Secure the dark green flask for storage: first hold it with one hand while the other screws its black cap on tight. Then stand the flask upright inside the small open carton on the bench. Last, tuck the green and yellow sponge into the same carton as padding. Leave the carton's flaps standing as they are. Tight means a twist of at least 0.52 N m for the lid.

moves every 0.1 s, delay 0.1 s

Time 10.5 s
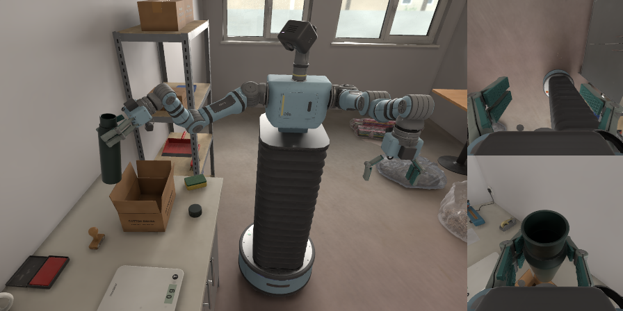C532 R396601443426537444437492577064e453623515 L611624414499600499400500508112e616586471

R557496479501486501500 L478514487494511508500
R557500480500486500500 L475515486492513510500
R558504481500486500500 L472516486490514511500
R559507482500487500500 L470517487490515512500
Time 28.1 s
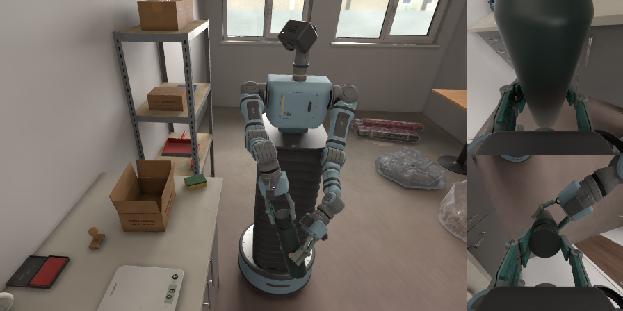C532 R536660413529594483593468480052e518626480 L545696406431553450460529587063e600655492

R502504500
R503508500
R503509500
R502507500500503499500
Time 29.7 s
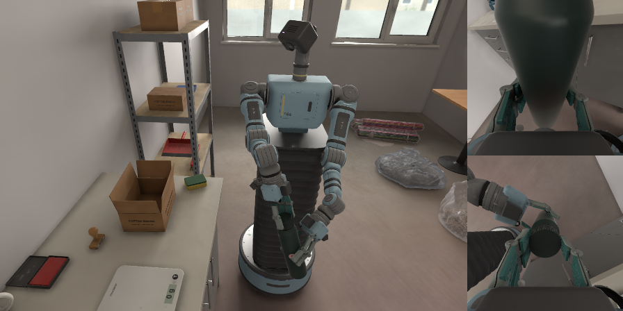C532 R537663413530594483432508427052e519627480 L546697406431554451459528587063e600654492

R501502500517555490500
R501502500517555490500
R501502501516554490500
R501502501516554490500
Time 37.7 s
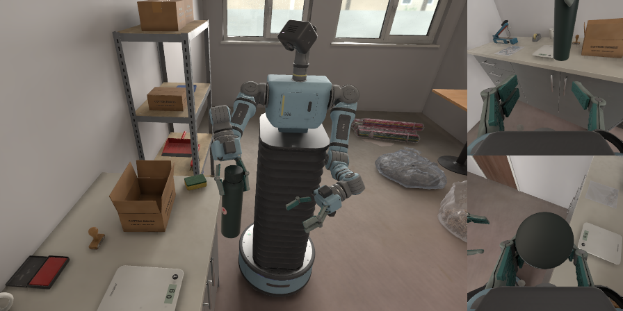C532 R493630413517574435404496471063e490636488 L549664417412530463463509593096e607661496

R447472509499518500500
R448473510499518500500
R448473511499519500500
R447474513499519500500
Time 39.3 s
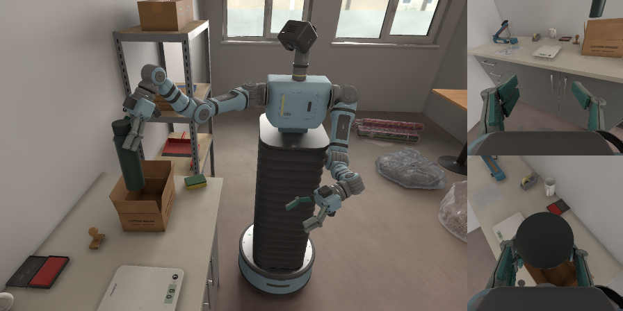C532 R405606443458577452425501566063e460604501 L549664417412530463463509593096e607661496

R491498508
R500497502
hold
hold
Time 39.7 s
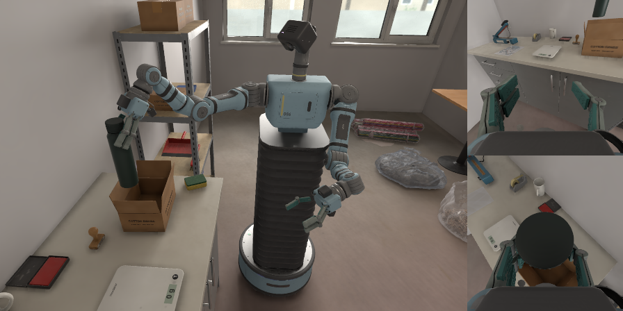C532 R402606444455577454428500570063e460603502 L549664417412530463463509593096e607661496

hold
hold
hold
L501500501
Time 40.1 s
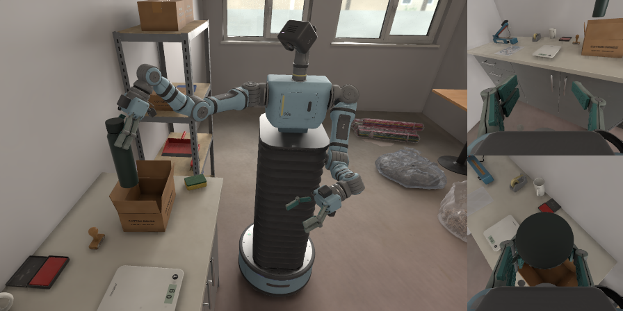C532 R402606444455577454428500570063e460603502 L549664417412530463463509593096e607661496

hold
hold
hold
R502511502499500500500
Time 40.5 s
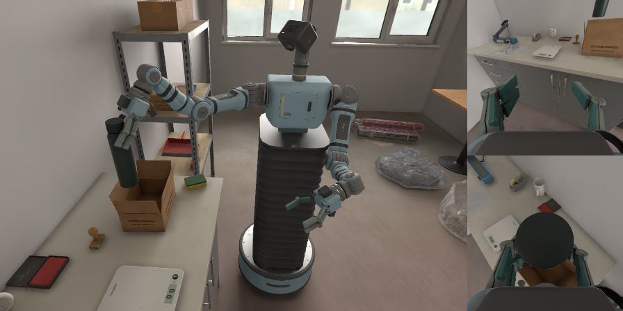C532 R402606444455577454428500570063e460603502 L549664417412530463463509593096e607661496

R503525502499500499500
R502538502
R502542502
R502546503
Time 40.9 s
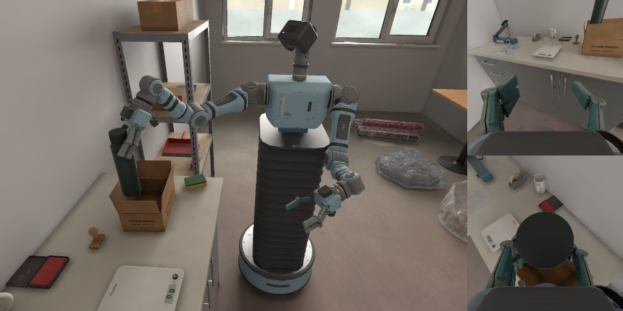C532 R403621444456576453428502570063e456616508 L549664417412530463464509593096e607661496

R502546503
R502544503
R502540502501500499500
R502536503
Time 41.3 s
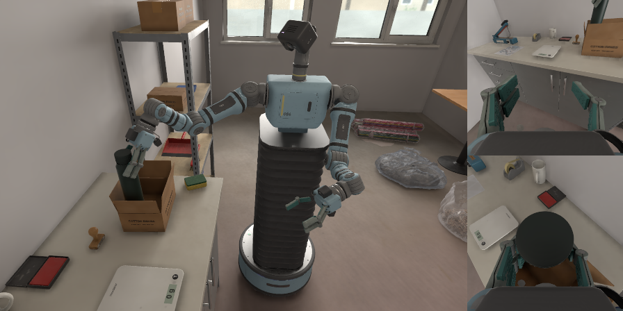C532 R403638444456576453428502570063e454625515 L549664417412530463464509593096e607661496

R502531502
R502525502
R502520502
R502516502
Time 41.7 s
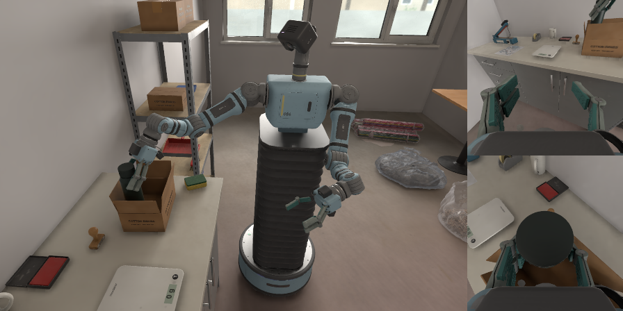C532 R403652445456576453428502570063e453632521 L549664417412530463463509593096e607661496

R501512501500500500525
R501506501
hold
hold
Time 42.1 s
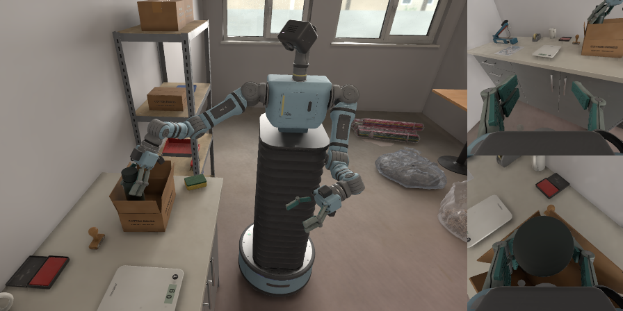C532 R403655445456576453428502570089e453634522 L549664417412530463463509593096e607661496

hold
hold
hold
hold
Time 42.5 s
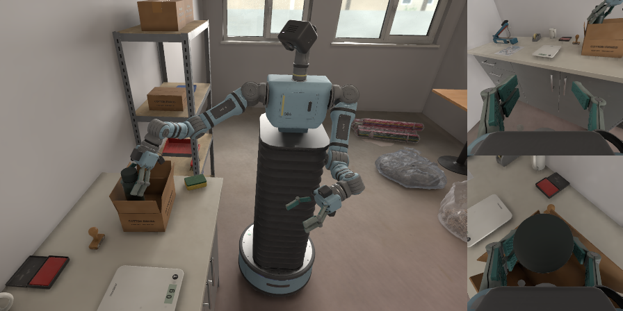C532 R403655445456576453428502570088e453634522 L549664417412530463463509593096e607661496

R501500500
hold
hold
hold
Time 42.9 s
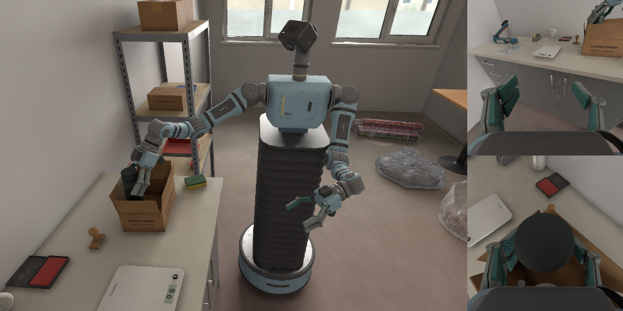C532 R403655445456576453428502570088e454634522 L549664417412530463463509593096e607661496

hold
hold
R504491505
R510483511
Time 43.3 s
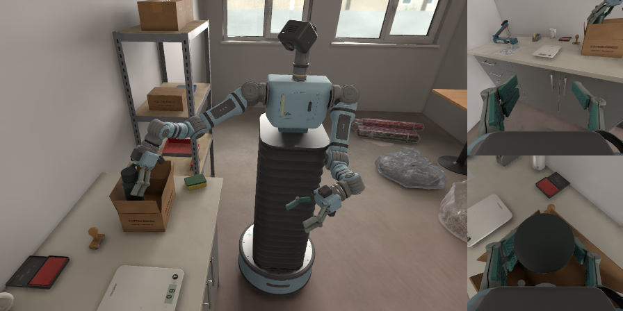C532 R403654445456577453428502570088e453633522 L549664417412530463463509593096e607661496

R514474516
R519469520501499500532
R524467523503497499500
R529471525505495499500
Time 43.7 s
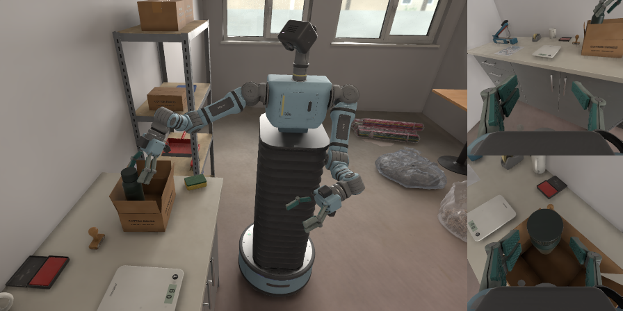C532 R411642453456577453427500569101e448628531 L549664417412530463464509593096e607661496

R532482525509491498500
R535493525512488497500
R534503522514486497500
R535509522515485497500
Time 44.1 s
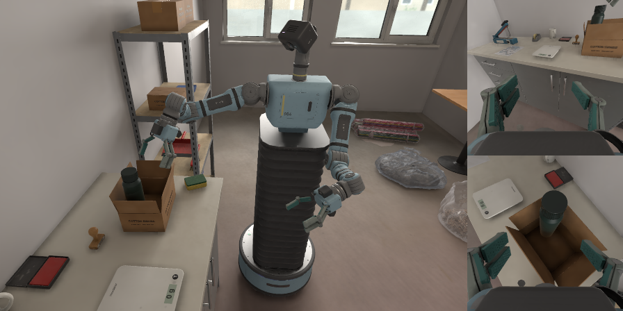C532 R425638462464583458418493556120e444621538 L549664417412530463464509593096e607661496

R533511521514485497500
R532513521514485497500
R532514522514485496500
R532514522514484496500
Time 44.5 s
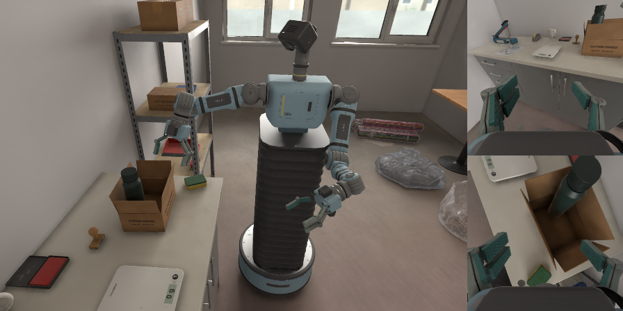C532 R438643471474591468408486536120e443618541 L549664417412530463464509593096e607661496

R531515523514484496500
R529516523514485497500
R528517524514485497500
R526518524513484496500
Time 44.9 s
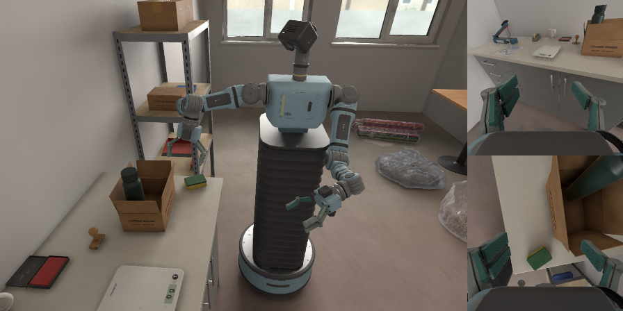C532 R449649478481596479402484515120e443618543 L549664417412530463463509593096e607661496

R522519524513484496500
R519521524514485496500
R514524524515485496500
R507527524515485496500
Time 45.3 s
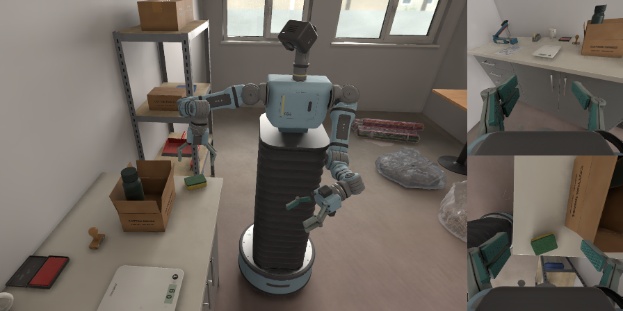C532 R458659489489599496401489488120e443620544 L549664417412530463463509593096e607661496

R499531522514486496500
R493533521513487497500
R488535519511488497500
R486533515509491498500 L500500500
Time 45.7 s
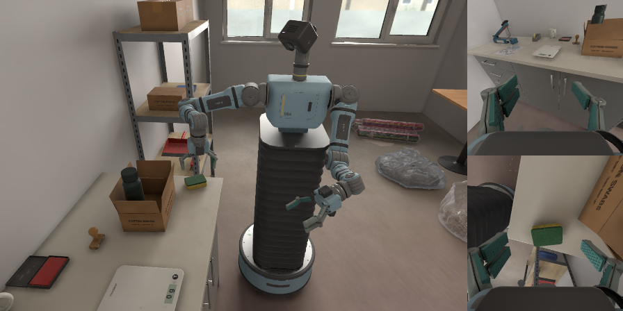C532 R457671496493599511405496470120e443622547 L549664417412530463463509593096e607661496

R489522509506495499500
R496508503502498500500
hold
hold
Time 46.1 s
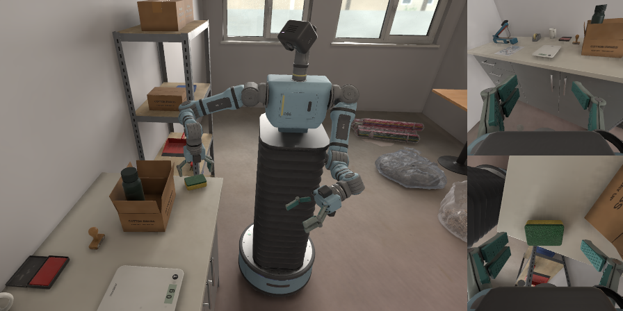C532 R453678500494598517407501463120e444625549 L549664417412530463463509593096e607661496

R500500500
hold
R500502501
R500510502
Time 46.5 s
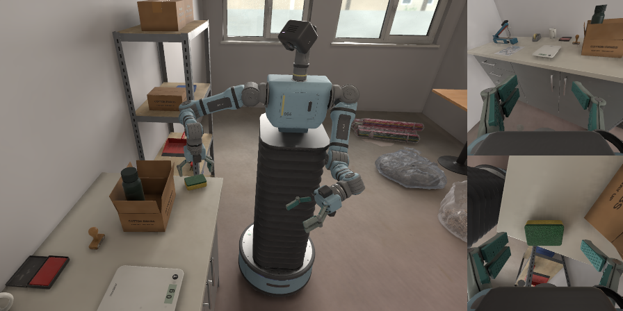C532 R453679500493598517407500463120e444625549 L549664417412530463463509593096e607661496

R499520503500499500500
R499525504
R499525505
R499522504
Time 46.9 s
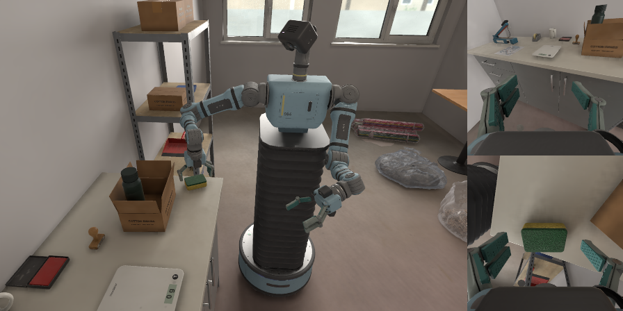C532 R453688501493598517407500462120e446631551 L549664417412530463463509593096e607661496

R499519503
R499515502
R500511502
R500506501
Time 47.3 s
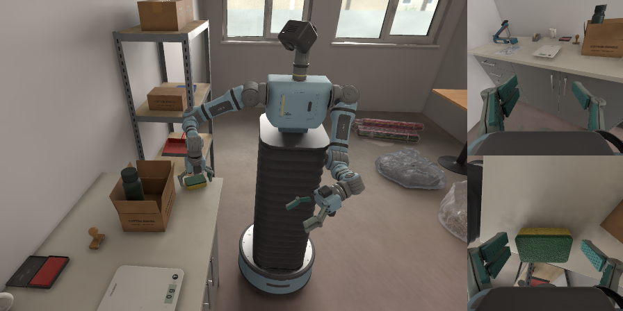C532 R452695502494598517407500462120e448635552 L549664417412530463463509593096e607661496

hold
R500500500
R500500500500500500460
R500500500500500500460
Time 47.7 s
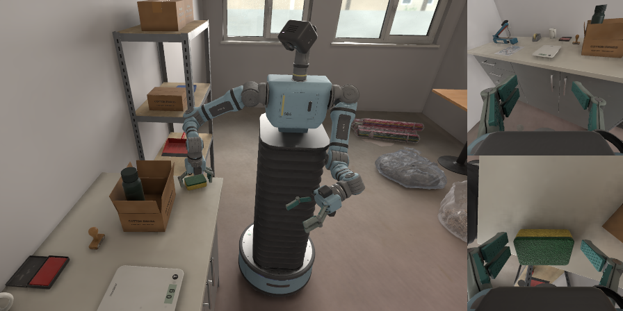C532 R452696503493598517407500462120e448636552 L549664417412530463463509593096e607661496

R500500500500500500461
hold
hold
R500501501
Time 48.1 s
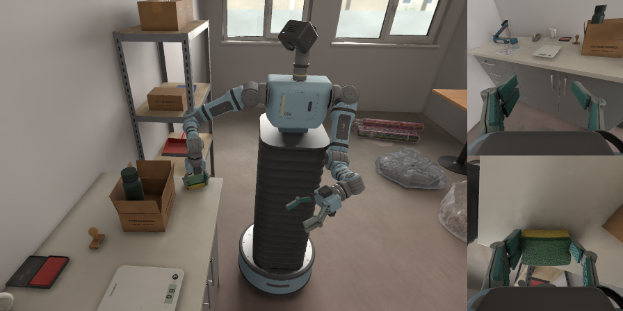C532 R452695502493598517407500462081e448636552 L550664417412530463463509593096e607661496

hold
R500501501500500500496
hold
hold
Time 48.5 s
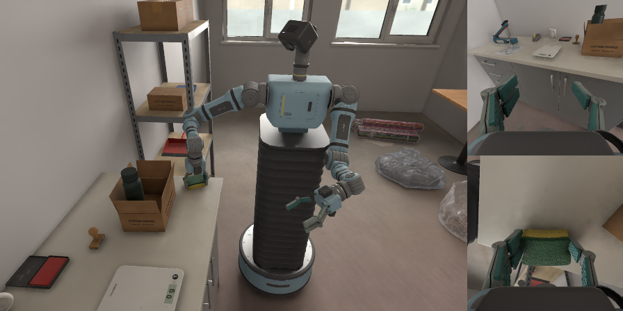C532 R452695503493598517407500462078e448635552 L549664417412530463463509593096e607661496

R500499500
R500490500
R500480498500501500500
R502470494499503500500
R505462489497506500500
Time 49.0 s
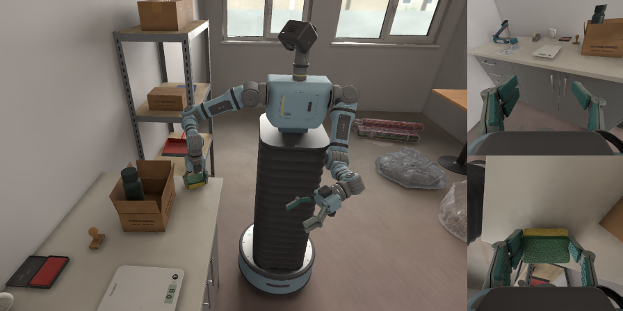C532 R452690502493598517407500463078e446629551 L549664417412530463463509593096e607661496

R508456483495510499500
R509453479492514498500
R508453476491516498500
R505455477490517498500
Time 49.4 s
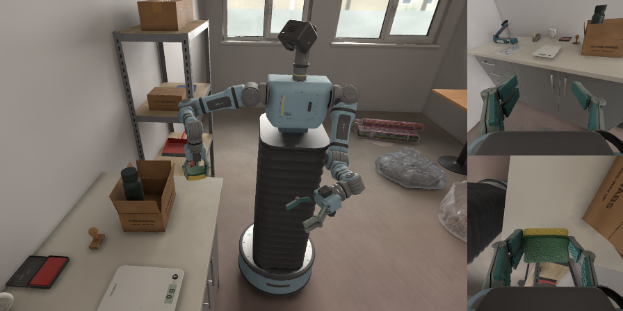C532 R455672495496600509402498478078e443620547 L549664417412530463463509593096e607661496

R500460477489517498500
R496463478489517498500
R490466479490517498500
R484469480490517498500
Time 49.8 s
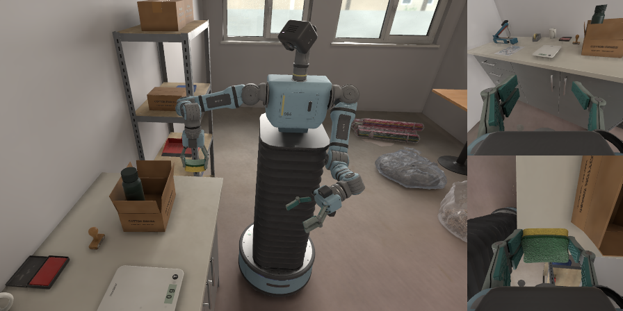C532 R455657487499600497400499499078e443618544 L549664417412530463463509593096e607661496

R476473481490518498500
R470477483491519499500
R464483485492519499500
R461489487493519499500
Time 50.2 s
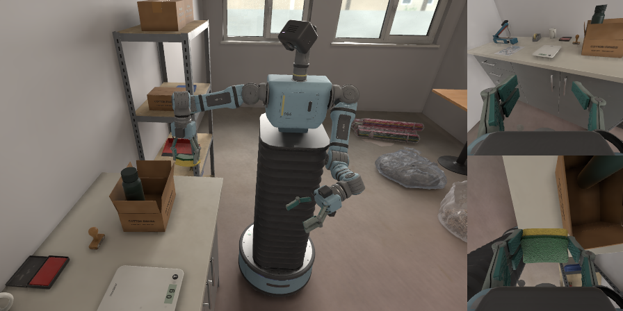C532 R445645479500599483404504527078e443616541 L549664417412530463463509593096e607661496

R456494488494520500500
R453499489495520500500
R454504490496520500500
R456506491497520501500
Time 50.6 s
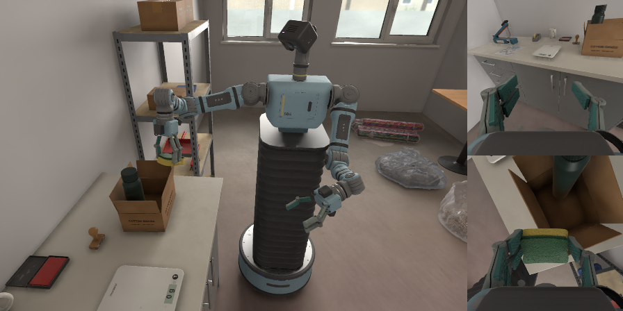C532 R429643475498597477413509548078e444618538 L549664417412530463463509593096e607661496

R461506493499518501500
R468506494500516501500
R482504496501510502500
R493502498501505502500
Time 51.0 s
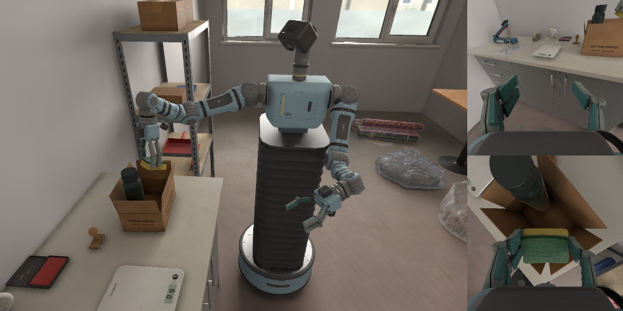C532 R412646472494597476429512570078e447620527 L549664417412530463463509593096e607661496

hold
hold
R499511498501501501500
R497524496504501500500
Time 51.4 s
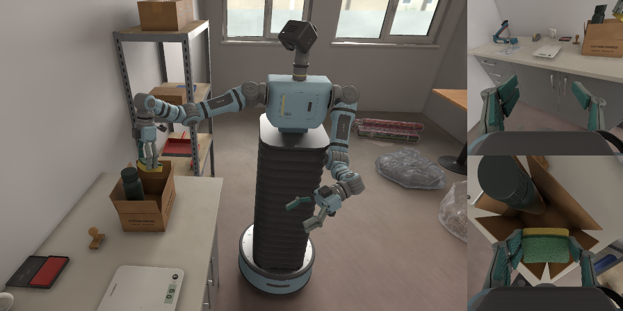C532 R411646472492597477431511571078e447620526 L549664417412530463463509593096e607661496

R498535495506502499500
R499539494507502499500
R499543494506502500500
R499543495
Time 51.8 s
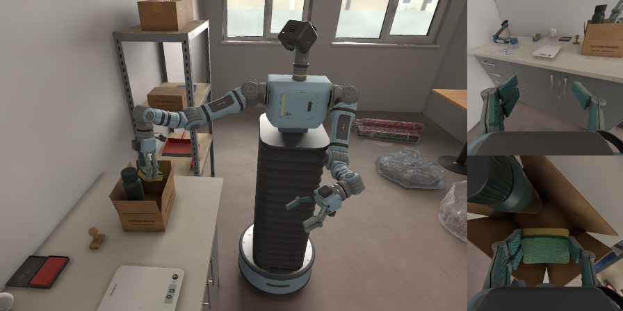C532 R410661470493599486433506574078e451626520 L549664417412530463463509593096e607661496

R499541496501501500500
R498538497
R498535496500500501500
R498531496
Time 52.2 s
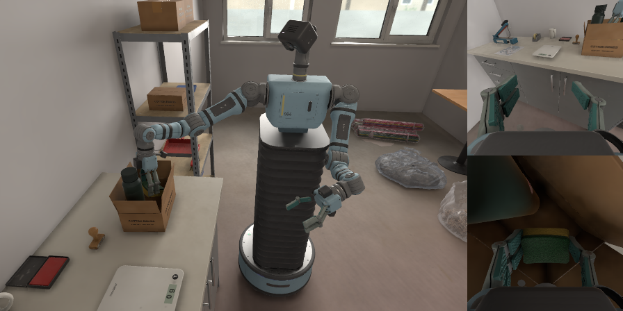C532 R410676468494599488434505575078e453630519 L549664417412530463463509593096e607661496

R498526496
R498521497
R499515498
R499511499500500500525
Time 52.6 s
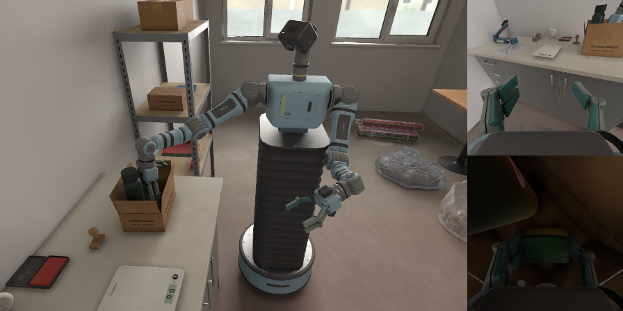C532 R409689467493599488433504574078e456632515 L549664417412530463463509593096e607661496

R500506499
R500503499
hold
hold
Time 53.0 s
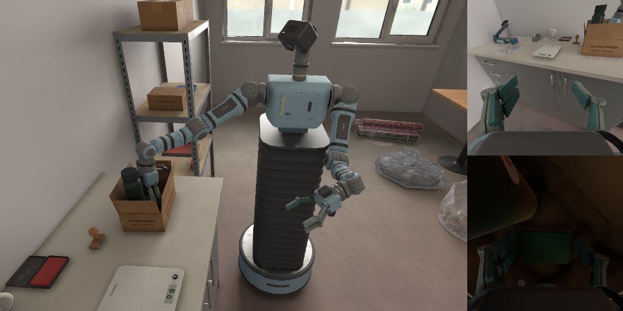C532 R408691466493599488433504574103e457631514 L549664417412530463463509593096e607661496

hold
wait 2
R501491501
R502481502
R502471504
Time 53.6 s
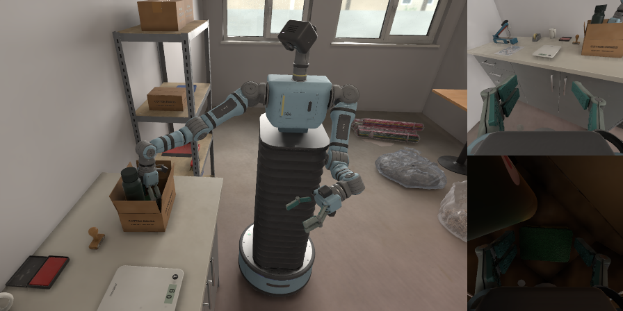C532 R409689466493599488433504575103e456632516 L549664417412530463463509593096e607661496

R503465505
R503458506
R504455506499500499500
R507455508497500496500
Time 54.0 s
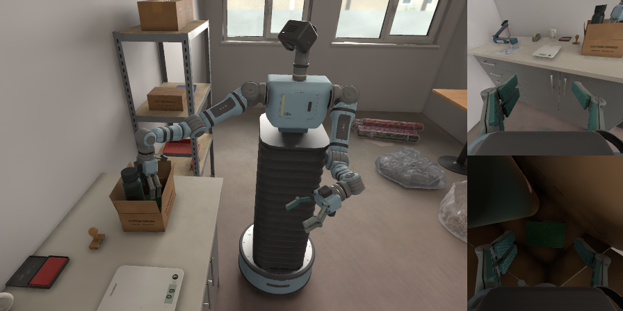C532 R410673468492599488433504575103e452629520 L549664417412530463463509593096e607661496

R510456510495500493500
R513458513493500489500
R516461514491500487500
R518460515490500485500
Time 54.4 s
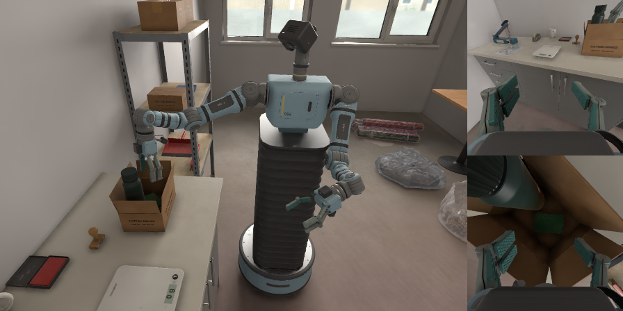C532 R414656472502598480435517574103e447622529 L549664417412530463464509593096e607661496

R519460515491500484500
R519459515492499484500
R518464513493499486500
R512477508496499491500
